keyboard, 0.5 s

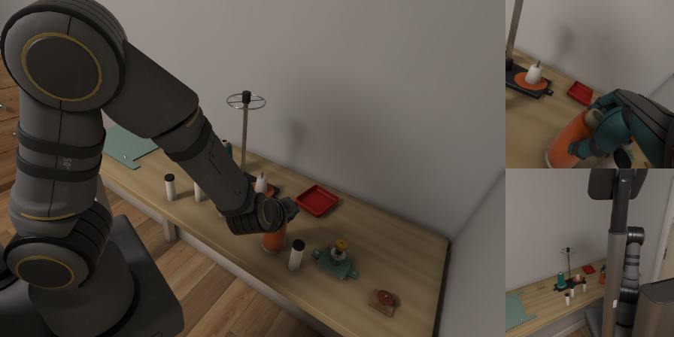R 89 484 467, 0 94 33, 78 -20 59, 39, tips 13 7 105, 18 58 105, 3 59 105. Camera 569, 4 58 81, 100 -6 0

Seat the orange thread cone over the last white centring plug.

> a8 r61 w95 q21 x15
